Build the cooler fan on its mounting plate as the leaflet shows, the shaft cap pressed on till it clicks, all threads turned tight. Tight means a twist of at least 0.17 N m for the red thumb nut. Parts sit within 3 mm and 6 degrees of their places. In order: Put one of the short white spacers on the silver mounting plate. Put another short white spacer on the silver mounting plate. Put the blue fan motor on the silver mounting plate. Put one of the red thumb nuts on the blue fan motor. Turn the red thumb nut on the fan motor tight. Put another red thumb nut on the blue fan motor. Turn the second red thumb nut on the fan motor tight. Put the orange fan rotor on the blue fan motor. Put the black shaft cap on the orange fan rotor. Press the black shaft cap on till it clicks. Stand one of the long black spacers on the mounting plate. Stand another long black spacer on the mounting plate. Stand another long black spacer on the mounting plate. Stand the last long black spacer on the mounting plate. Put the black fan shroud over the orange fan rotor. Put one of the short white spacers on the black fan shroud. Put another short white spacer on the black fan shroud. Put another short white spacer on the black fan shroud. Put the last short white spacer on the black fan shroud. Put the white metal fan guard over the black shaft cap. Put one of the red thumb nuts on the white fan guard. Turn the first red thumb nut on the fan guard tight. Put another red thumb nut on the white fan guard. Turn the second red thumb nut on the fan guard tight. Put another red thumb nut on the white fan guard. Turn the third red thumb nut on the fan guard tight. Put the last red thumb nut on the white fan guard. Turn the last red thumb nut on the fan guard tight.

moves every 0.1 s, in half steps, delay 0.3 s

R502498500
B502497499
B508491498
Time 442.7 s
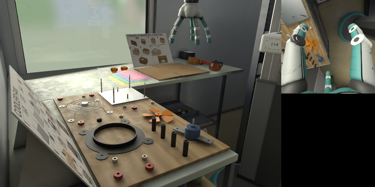C519 R553521503500600500575500434158t500410647i585472647m553573647r447573647l415472647e640405507

B517481497
B526472495
B533464493
B538458491
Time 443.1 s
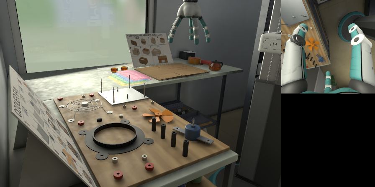C519 R549520504499600500575500433158t500410647i585472647m553573647r447573647l415472647e635405507

B541454491
B543452491
B543452490
B542454490
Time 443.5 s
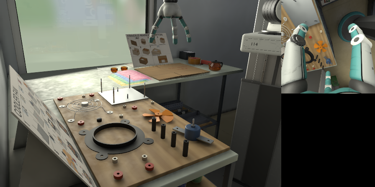C519 R528521506500600500573500432158t500410647i585472647m553573647r447573647l415472647e618405507

B538458491
R504498501 B533463493
B527471494
B519479496
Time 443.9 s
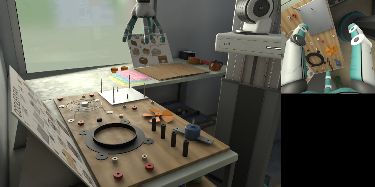C519 R497521511500600500571500430158t500410647i585472647m553573647r447573647l415472647e584405509

B510488498
hold
hold
hold
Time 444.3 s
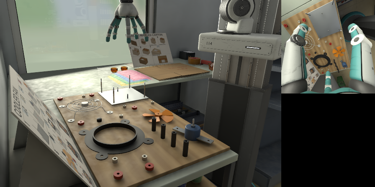C519 R484521514500600500570500429158t500410647i585472647m553573647r447573647l415472647e572405511

hold
hold
hold
hold
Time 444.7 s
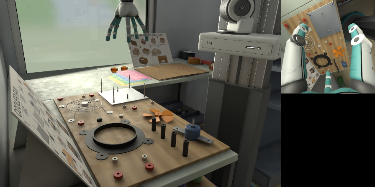C519 R484521514500600500570500429158t500410647i585472647m553573647r447573647l415472647e571405511

hold
R502502498500502500500
R501508496500504500500
R501516494500506500500
R501520494500506500500
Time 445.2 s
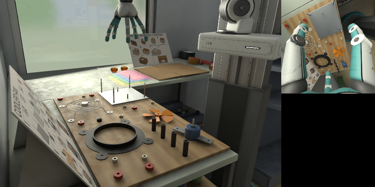C519 R484521514500600500570500429158t500410647i585472647m553573647r447573647l415472647e571405511

R501520494500508500500
R501520492500508500500t500502500i498501500m499499500r501499500l502501500
R501520492500508502500t500505500i495502500m497496500r503496500l505502500
R501520492500508502500t500508500i492503500m495493500r505493500l508503500
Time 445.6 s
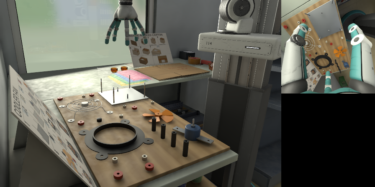C519 R484524512500600500567500426158t500410647i585472647m553573647r447573647l415472647e569406510

R501520492500508500500t500510500i491503500m494492500r506492500l509503500
R501520494500508500500t500510500i491503500m494492500r506492500l509503500
R501520494500508500500t500507500i490503500m494492500r506492500l510503500
R501520492500508500500t500506500i490503500m494491500r506491500l510503500
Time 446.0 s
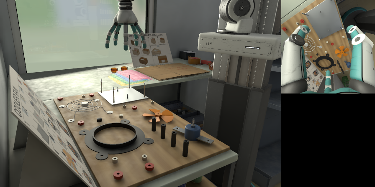C519 R484530510500600500562500422149t500417647i578475647m549567647r451567647l422475647e566407510

R501520492500508500500t500505500i490503500m494491500r506491500l510503500
R501520494500508500500t500506500i490503500m494491500r506491500l510503500
R501520494500506500500t500507500i490503500m494491500r506491500l510503500
R501520492500508500500t500508500i489503500m493491500r507491500l511503500
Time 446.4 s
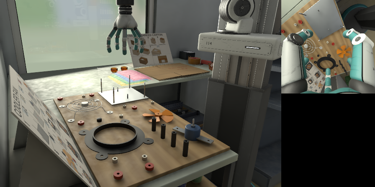C519 R484534509500600500557500418126t500427647i566478647m541557647r459557647l434478647e563409509

R501518492500508502500t500508500i489504500m493491500r507491500l511504500
R501518492500508502500t500508500i489504500m493491500r507491500l511504500
R501520492500508500500t500508500i489504500m493491500r507491500l511504500
R501522492500508500500t500509500i489503500m493491500r507491500l511504500
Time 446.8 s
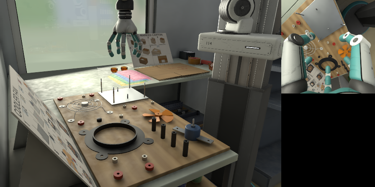C519 R483538507500600500553500415105t500435647i556482647m535547647r465547647l444482647e561410509

R501520494500508500500t500509500i489503500m493490500r507490500l511504500
R501520494500508500500t500510500i489504500m493490500r507490500l511503500
R501520494500508500500t500511500i489504500m493490500r507490500l511503500
R501520492500508500500t500511499i489504499m493490499r507490499l511503499
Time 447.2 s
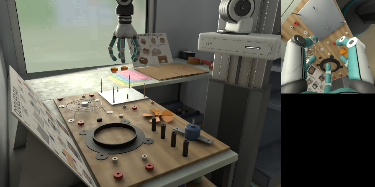C519 R483543505500600500548500412081t500445647i543486647m526537647r474537647l457486647e559411508

R501518492500506502500t500511499i488504499m493490499r507490499l512504499
R501520492500506502500t500511500i494502500m496495500r504495500l506502500
R503520494498508500500t500511500i495501500m497496500r503496500l505502500
R501520494498508500500t500511500i496501500m498497500r502497500l504501500
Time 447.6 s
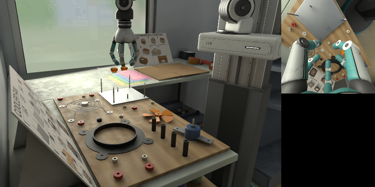C519 R483548504500600501543500410053t500458647i530490647m518525647r482525647l470490647e556413507

R501520494500508500500t500508500i498500500m499499500r501499500l502501500
R501520492500508500500t500507497i487504494m492489494r508489494l513504494
R501518492500508500500t500501500i499501500m499499500r501499500l501501500
R501520492500508500500t500502501i501500501l499500501
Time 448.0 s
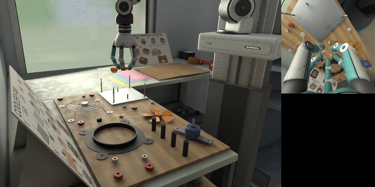C519 R483553502500600500537500407032t500474647i522493647m513518647r487518647l478493647e552416506

R501520494500508502500t500507497i492503496m495493496r505493496l508503496
R501518494500508502500t500500501i502499501m502502501r498502501l498499501
R503520492500508500500t500501500i499500500m500499500r500499500l501500500
R503520492500508500500t500498502i506498503m504505503r496505503l494498503
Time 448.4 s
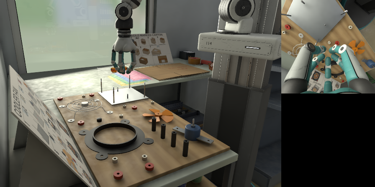C519 R483557500500600500531500405024t500478646i518494646m511515646r489515646l482494646e549418505

R501520492500508500500
R501520494500508500500m502503501r498503501
R501520494500508500500
R501518494500508502500
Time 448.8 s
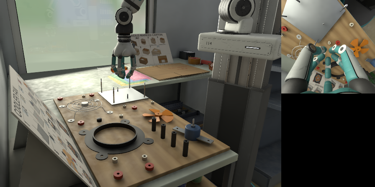C519 R483561499500600500526500404021t500480646i517494646m511514646r489514646l483495646e547420505

R501518492500508502500
R501520492500508500500
R501520492500508500500
R501520494500508500500
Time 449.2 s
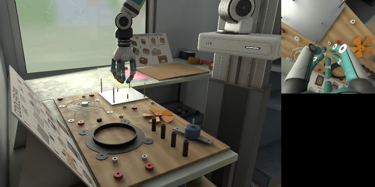C519 R483567497500600500520500402026t500479647i519494647m513517647r487517647l481494647e544423503

R501518494500506500500
R501520494500506500500
R503520494500508500500
R501520494500508502500
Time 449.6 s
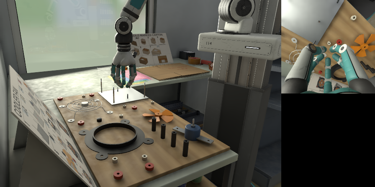C519 R482571495500600500514500401026t500479647i519494647m513517647r487517647l481494647e541426502

R501520494
R503520496500504500500
R500518498
R502516500
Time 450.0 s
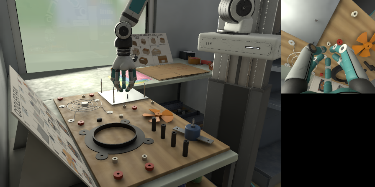C519 R482576494500600500509500400026t500479647i519494647m513517647r487517647l481494647e538429501

R502510500
R502504502
hold
hold
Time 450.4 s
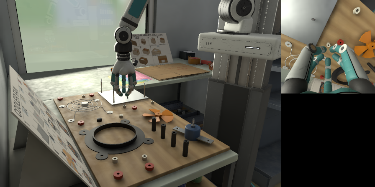C519 R482580493500600500508500400026t500479647i519494647m513517647r487517647l481494647e536431501

hold
hold
hold
R504496501
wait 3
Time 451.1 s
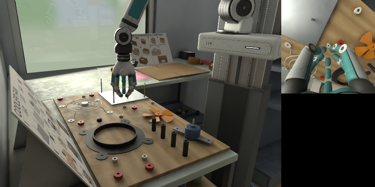C519 R482581493500600500508500400026t500479647i519494647m513517647r487517647l481494647e536431501

R504508501
R504522501
R502542498
R502554498
R504550501
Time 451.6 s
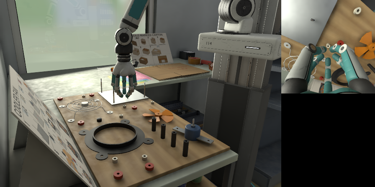C519 R483583493500600500508500400026t500479647i519494647m513517647r487517647l481494647e535432500

R504536501498500502500
R502526500
R500518500
R502510500
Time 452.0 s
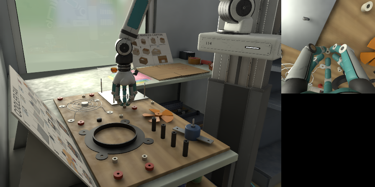C519 R483592493500600500508500400026t500479647i519494647m513517647r487517647l481494647e530438500

hold
hold
Rt500501500i499500500m499499500r501499500l501500500
Rt500505500i496501500m497496500r503496500l505501500
hold
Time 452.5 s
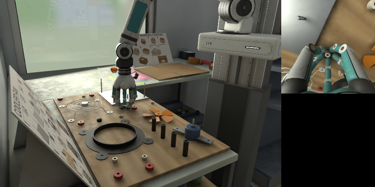C519 R483595493500600500508500400026t500479646i519494646m513517647r487517647l481494647e528442500

Rt500505500i495502500m497496500r503496500l505502500
Rt500506499i495502500m497496500r503496500l505502500
R502502498t500507499i495502500m497496500r503496500l505502500
Rt500506500i495502500m496495500r503496500l503501500
Rt500501500i497501499m498498499r501498499l503501499
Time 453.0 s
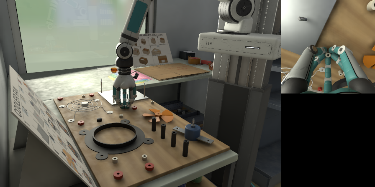C519 R483595493500600500508500400016t500483647i515495647m509513647r491513647l486495647e528441500

Rt500504497i493503496m496495496r504495496l507503496
Rt500507495i489505493m493491493r507491493l512505493
Rt500509494i487505491m492489492r508490492l514506491
Ri487504492
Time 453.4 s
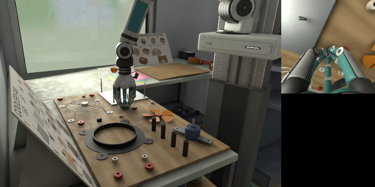C519 R483595493500600500508500400012t500486647i513495648m509511647r491511647l487495648e528441500

hold
hold
R504490501m492490493
R504476501
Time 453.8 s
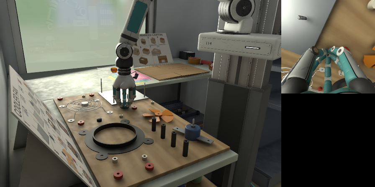C519 R483595493499600500508500400010t500487646i513496647m508510647r492510646l488495647e528442500

R501450504
R504430511500502500500
R505424531500510500500
R505434556500520498500
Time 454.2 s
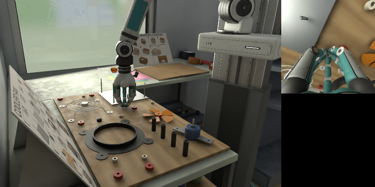C519 R483592493500600499508500400010t500487646i513496647m508510647r492510646l488495647e529440500

R508466578500528498500
R508500588500532500500
R507520582500530500500
R506524566500524500500
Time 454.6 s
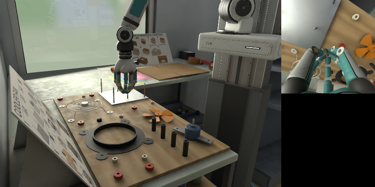C519 R484578504500600500495500400010t500487646i513496647m508510647r492510646l488495647e538429507

R506522539500514500500
R503518517502506500500
R501516504
R502512500
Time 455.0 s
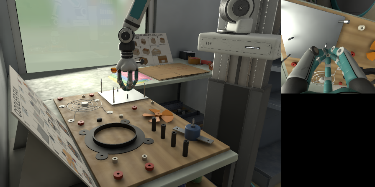C519 R485583518500600499477499403010t500487646i513496647m508510647r492510646l488495647e535431515

R502506500
hold
hold
hold
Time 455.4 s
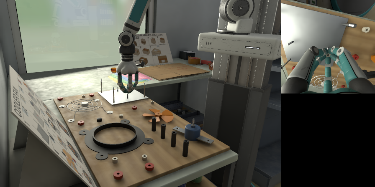C519 R485586519500600500476500403010t500487646i513496647m508510647r492510646l488495647e534433515

R504502499
R504504501t500507496i487502492m491490492
R502506500
R502506500
R502508500
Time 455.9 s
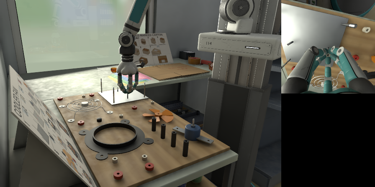C519 R485586518500600500477500403010t500487646i513496646m508510647r492510646l488495647e533434515

R502506500
Ri488503493m491491493r508491494l513506492
hold
R502498500
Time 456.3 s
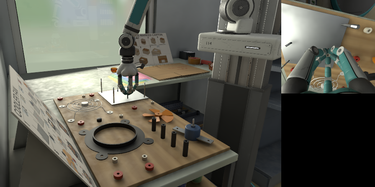C519 R485588519500600500477500403010t500487646i512495646m508510646r492510646l488495647e532435515

hold
hold
R502504500
R502512500
R502520500
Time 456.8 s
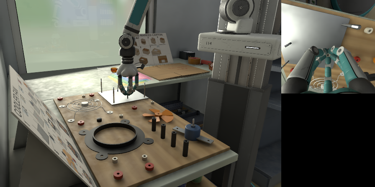C519 R485588519500600500477500403010t500487646i513495646m508510646r492510646l488496647e532435515

R502522500
R502516500
R502508500t500505497i491503495m493493495r505493495l510504494
R502504498t500502499i497501498m498498498r502497498l504501498
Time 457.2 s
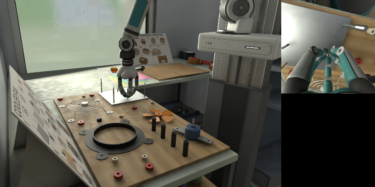C519 R485592519500600500477500403010t500487646i513495646m508510646r492510646l488496647e531437515

Rt500499500i500499500m500501500r500501500l499500500
Ri500499500r500501500
Rt500499500i500500499m500501500r499501500l499500500
R502500500i501500500m500501500r499501500l499500500
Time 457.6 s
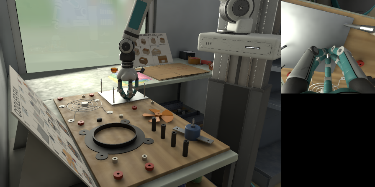C519 R485593518500600500476500403012t500486646i514495647m509511647r492511647l487495647e529439515

Rt500497500i503499500m502503500r498503500l496499500
Rt500494500i506498500m504506500r496506500l492498500
Rt500495500i507498500m504507500l491498500
Rt500496500i504499500m502504500r498503500l494499500
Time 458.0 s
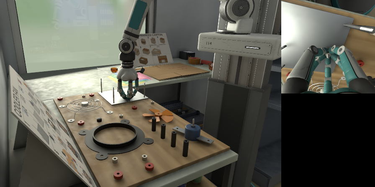C519 R485593518500600500477500403015t500484646i515495646m510512646r491512646l486495646e529439515

Rl498500500
Rl501500500
hold
Rl499500500
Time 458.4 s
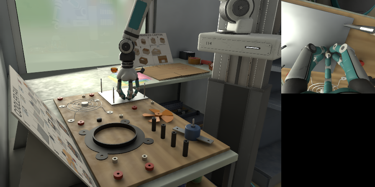C519 R485594518500600500477500403026t500479646i520493646m513517646r488516646l480493646e529439515

Rt500503499i496502498m497496498r503496498l504501498
R502496500t500506497i491503496m495493496r505493496l508503496
R502488500t500508496i489504494m493491494r507491494l511503494
R504474501t500497502i503499502m502503502r497504502l498499502
R506456499i507498504l494498504
R513440496500504500500t500494503i508498504m505507504r495507504l493498504
R534432487500512500500t500498501i503499502m502503502r498503502l497499502
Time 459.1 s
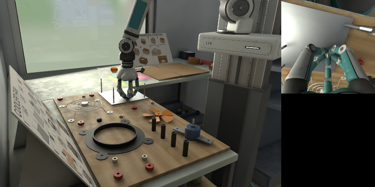C519 R485592518500600500477500403012t500484643i513496643m508511643r492511643l486495643e531437515

R560436477500522500500i501500500l499500500
R580456470500528500500
R589480466498534500500
R593498464498534498500
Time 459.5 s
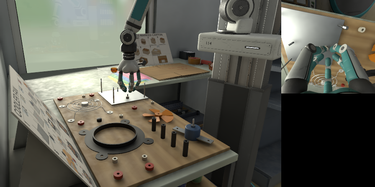C519 R489580517500600500471500404027t500478647i521493647m513518647r487517647l479493647e540426513

R589508466500532498500
R567520474500524500500
R543528483500516500500
R521526493500508498500
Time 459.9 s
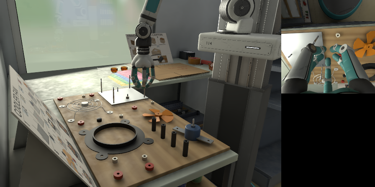C519 R508576509500600500449500414027t500478647i520494647m513518647r487518647l480493646e547419509

R506520499
R500510500
R502504500498500500500
hold
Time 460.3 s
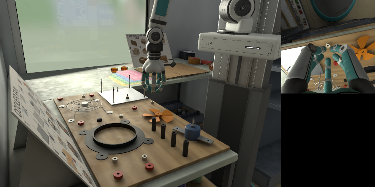C519 R516582506500600500440500420027t500478647i520494647m513518647r487518647l480493646e545422507

hold
hold
R500508502
R500518502
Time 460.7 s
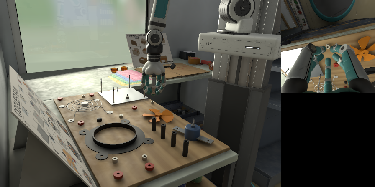C519 R516583506500600499440500420027t500478647i520494647m513518647r487518647l480493646e544422508

R502534500
R504544501
R502540502
R500530502
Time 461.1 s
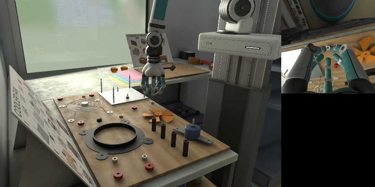C519 R516587506500600499440500420027t500478647i520494647m513518647r487518647l480493646e541425508

R502522500
R502516500
R502508500
hold
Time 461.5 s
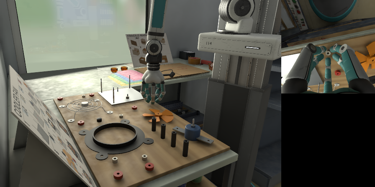C519 R516594506500600499440500420027t500478647i520494647m513518647r487518647l480493646e535432507

Rm499499499
Rt500503499i498500500m498498499r502498499l501500500
Rt500506500i495501500m497495500r503495500l504501500
Rm497496500
Rt500505500i495502500m497496500r503496500l505502500
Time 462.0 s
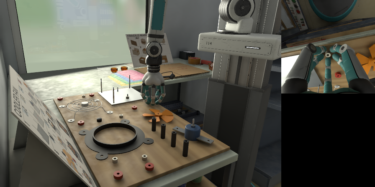C519 R516595506500600499440500420027t500479647i520494647m512517647r487517647l480493646e534432507

Rt500506500i495502500m497495500r504494499l505502500
Rt500506500i495502500m497496500r504494499l505502500
Rt500504500i495502500r504494499l505502500
Rt500503498i497501498m498497498r502497498l502501499
